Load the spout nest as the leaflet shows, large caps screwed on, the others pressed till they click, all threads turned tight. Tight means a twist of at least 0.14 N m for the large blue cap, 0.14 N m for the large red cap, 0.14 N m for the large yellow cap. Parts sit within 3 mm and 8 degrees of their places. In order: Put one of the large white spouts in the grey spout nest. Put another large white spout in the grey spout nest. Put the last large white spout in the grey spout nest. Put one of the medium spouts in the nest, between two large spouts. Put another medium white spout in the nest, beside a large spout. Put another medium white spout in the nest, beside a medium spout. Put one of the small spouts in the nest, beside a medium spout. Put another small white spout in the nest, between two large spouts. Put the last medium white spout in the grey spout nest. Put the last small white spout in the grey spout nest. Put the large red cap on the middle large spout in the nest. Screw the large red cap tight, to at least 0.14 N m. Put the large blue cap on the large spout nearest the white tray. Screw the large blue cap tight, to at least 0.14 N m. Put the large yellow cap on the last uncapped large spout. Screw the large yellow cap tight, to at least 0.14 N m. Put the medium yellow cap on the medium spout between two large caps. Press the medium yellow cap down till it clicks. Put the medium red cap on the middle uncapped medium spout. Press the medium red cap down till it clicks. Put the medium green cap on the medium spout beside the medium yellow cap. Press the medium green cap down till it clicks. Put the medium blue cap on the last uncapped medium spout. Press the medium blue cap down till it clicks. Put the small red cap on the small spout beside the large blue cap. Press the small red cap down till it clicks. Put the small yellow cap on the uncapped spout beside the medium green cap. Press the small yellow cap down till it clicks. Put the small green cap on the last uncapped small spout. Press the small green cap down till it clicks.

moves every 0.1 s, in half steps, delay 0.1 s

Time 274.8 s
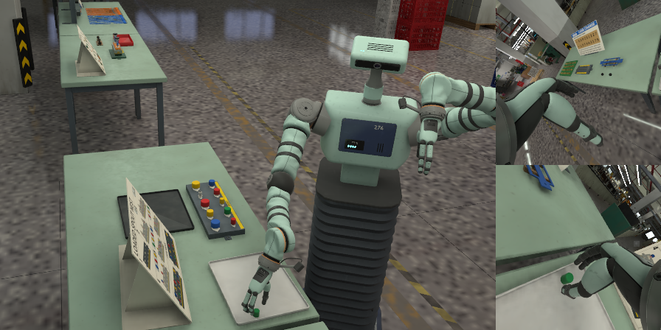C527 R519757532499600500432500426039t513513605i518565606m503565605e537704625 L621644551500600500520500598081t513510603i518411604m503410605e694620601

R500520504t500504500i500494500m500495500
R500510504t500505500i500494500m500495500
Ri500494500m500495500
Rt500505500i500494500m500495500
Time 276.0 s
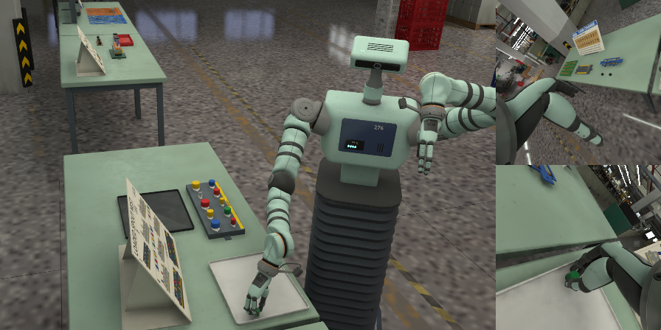C527 R518760533499600500432500426013t513523605i518549606m503549606e538704624 L621644551500600500520500598081t513510603i518411604m503410605e694620601

R502494504t500509498
R502482504t501507498
R500466506m500498499
R496446521
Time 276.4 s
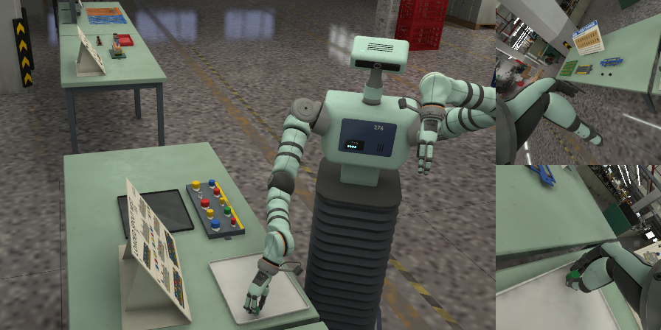C527 R518756533499600500432499426012t512524605i518549606m503550605e537705625 L621644551500600500520500598081t513510603i518411604m503410605e694620601

R487434542e465534536
R473446576t501508498
R463468604
R458484617502500499500i500494498
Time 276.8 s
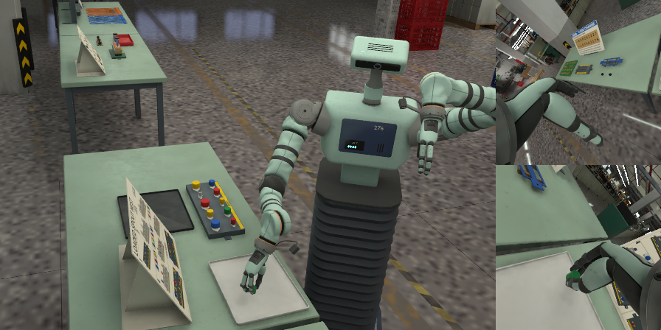C527 R513746548499600499433499426012t512524605i518549606m503550605e529717640 L621644551500600500520500598081t513510603i518411604m503410605e694620601

R459496619
R458500617
R458498617e473534596
R458498617e474526598
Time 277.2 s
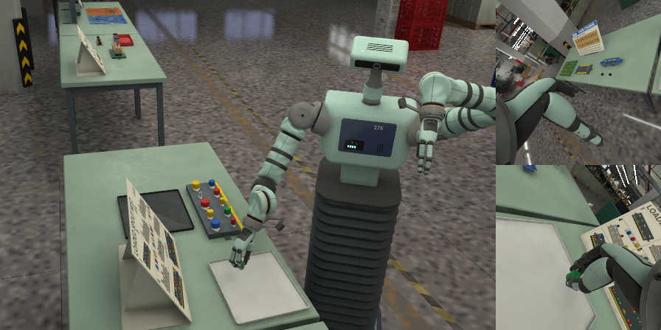C527 R505745571500600499433499426012t512524605i518548606m503550605e525727656 L621644551500600500520500598081t513510603i518411604m503410605e694620601

R459500619e479520600
R459500619
R459498619
R461498618
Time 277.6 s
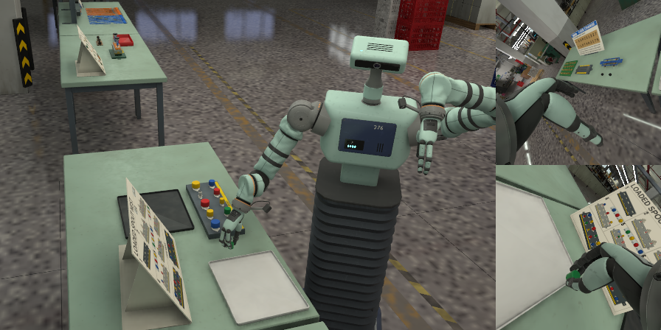C527 R495745600500600499433499426012t512524605i518548606m503550605e520732685 L621644551500600500520500598081t513510603i518411604m503410605e693620600

R458498617
R458500617
R459500619
R461498618
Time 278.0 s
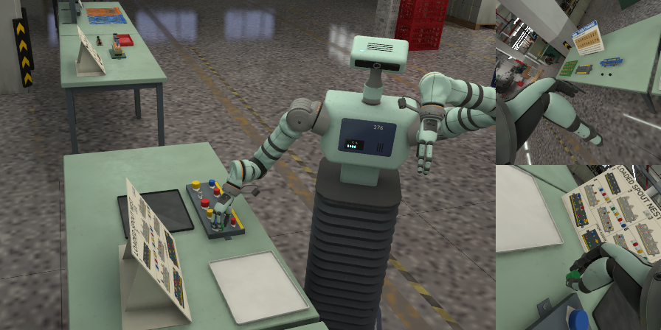C527 R488745623500600500433499426012t512524605i518548606m503550605e519730704 L621644551500600500520500598081t513510603i518411604m503410605e693620600

R460498617
R460498617
R460498617
R460498617e537460582
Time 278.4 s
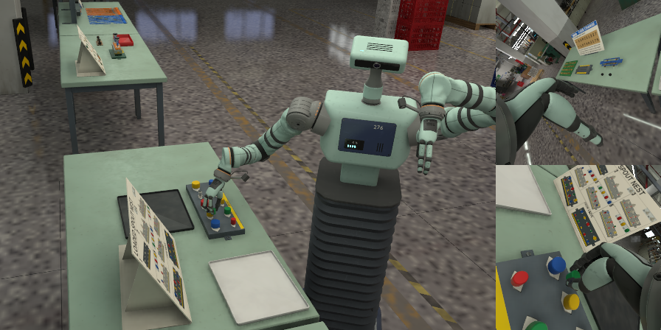C527 R478745652500600500433500426012t512524605i518548606m503550605e525719734 L621644551500600500520500598081t513510603i518411604m503410605e693620600

R460498617e541462572
R462498616e539460562
R463498613e535460553
R464502606e530466541
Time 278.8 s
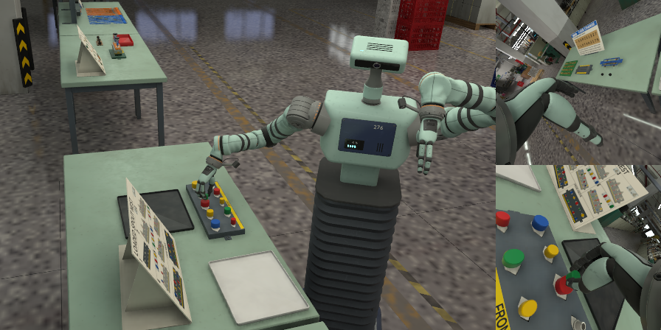C527 R469745678500600500433500426012t512524605i518548606m503550605e534710748 L621644551500600500520500598081t513510603i518411604m503410605e693620600

R469504591t502508499e525476529
R479506563e517490515
R491508534
R498504516
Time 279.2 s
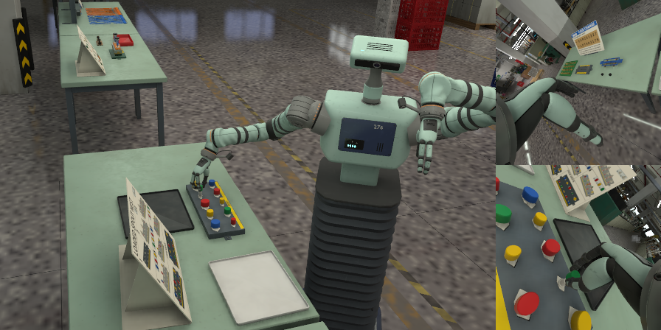C527 R464747693500600500433500426012t513525605i518548606m503550605e538707752 L621644552500600500520500598081t513510603i518411604m503410605e693620600

hold
R501498502
hold
R502498499
R504502494
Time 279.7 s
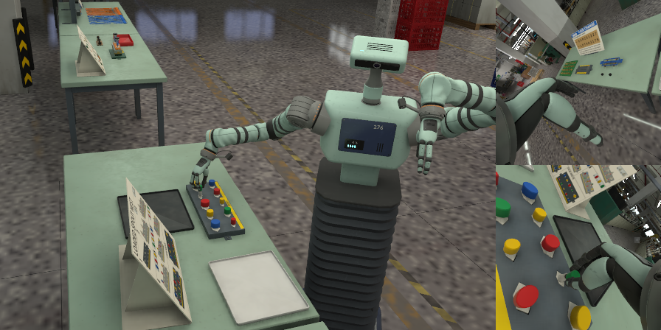C527 R464748694500600500432500426012t513525605i518549606m503550605e538707752 L621644551500600500520500598081t513510603i518411604m503410605e693620600

R505508491
R504514494
R504516498
R503516501
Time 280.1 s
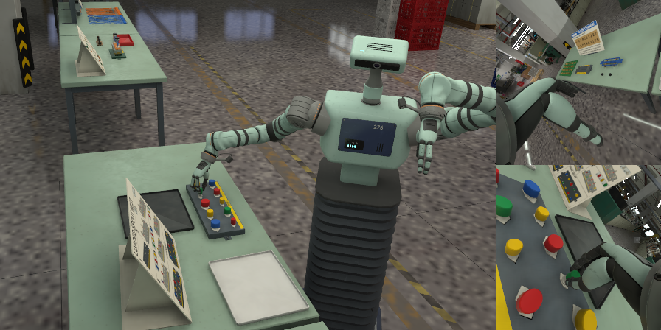C527 R464751692500600500432500426012t513525605i518549606m503550605e539709751 L621644551500600500520500598081t513510603i518411604m503410605e693620600

R503512501
R503506501
hold
hold
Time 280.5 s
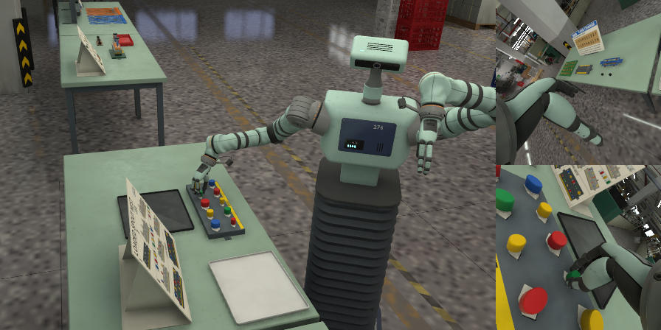C527 R464753692500600500432500426012t513525605i518548606m503550605e539710750 L621644552500600500520500598081t513510603i518411604m503410605e693620600

hold
hold
hold
hold
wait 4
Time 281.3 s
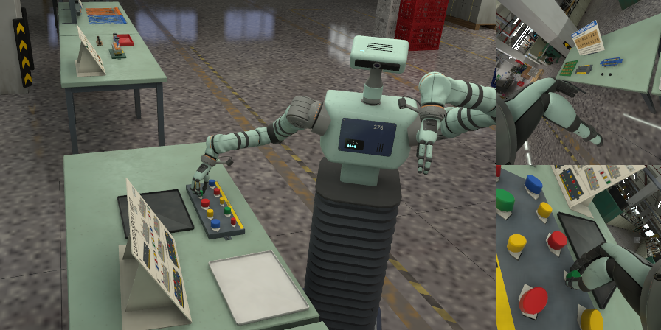C527 R464753692500600500432500426012t513525605i518548606m503550605e539710750 L621644551500600500520500598081t513510603i518411604m503410605e693620600

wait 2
Rt501507498
Rt500503499i500498499m500499499
Rt500499500i500501500m500501500
R500494500t500499500
R500476500t500498500i500502500m500502500
R501460502t500498500i500502500m500503500
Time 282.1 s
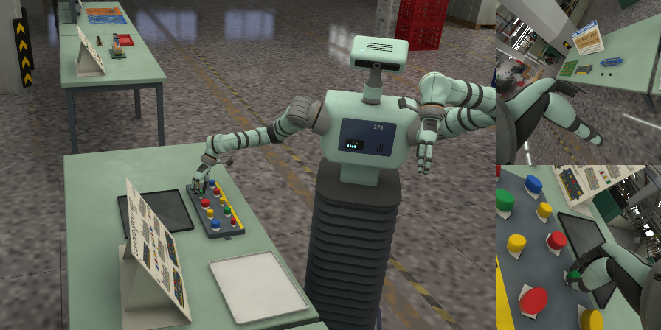C527 R464753692500600500432500426015t513523605i519550606m503551605e539709751 L621644551500600500520500598081t513510603i518411604m503410605e693620600

R507464506t500496500i500505500m500505500
R511476511t500496499i500509499m500506500
R517488519t500498499i499507499
R521498524
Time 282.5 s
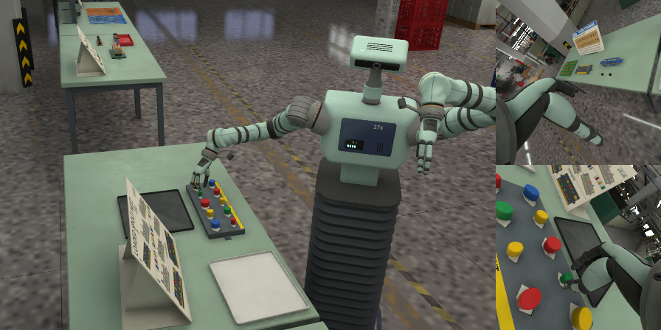C527 R465747694500600500432500426024t512519605i519556605m503556605e540706754 L621644551500600500520500598081t513510603i518411604m503410605e693620600

R515508515t500501500e522508501
R506514504e512516493
R500516500
R500516500
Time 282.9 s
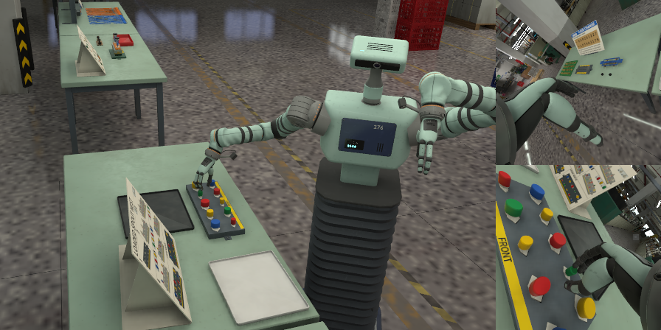C527 R468749696500600500432500426026t513520604i518559605m503558605e543708753 L621644552500600500520500598081t513510603i518411604m503410605e693620600

R500518500
R501522502500500500500
Rm501503502
R499520503i500502502m501504502
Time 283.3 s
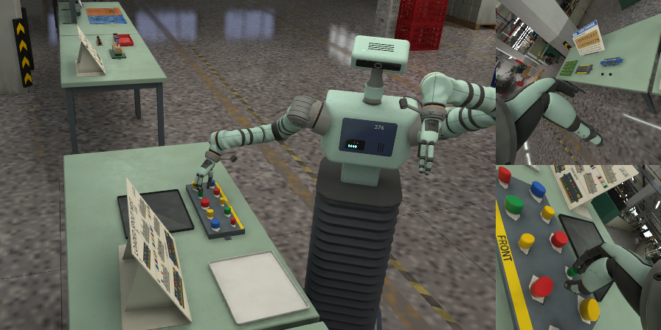C527 R468751696498600499433498426023t513520605i517557604m503556603e544709753 L622644551500600500520500598081t513510603i518411604m503410605e693620600

Ri500503502
Rm500505503
Ri501503502m500505503
R500520504t500497500i501507502m500509503
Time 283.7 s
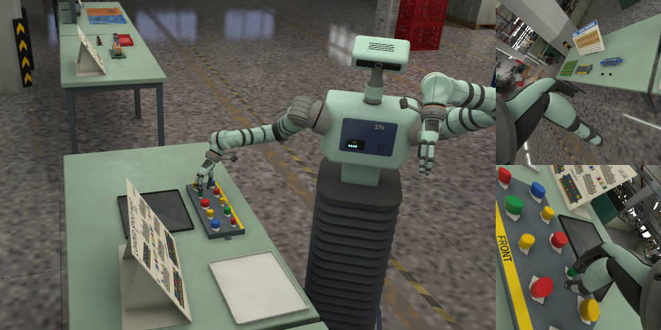C527 R468750695498600499433497426024t513520605i517557605m504556604e544709753 L622644551500600500520500598081t513510603i518411604m503410605e693620600

R497510503t500492500i501514501m500516502
R497496503t500486500i501522500m500524501
R496468502t500483500i501528498m500528499
R496434500t500482500i501522498m500523498
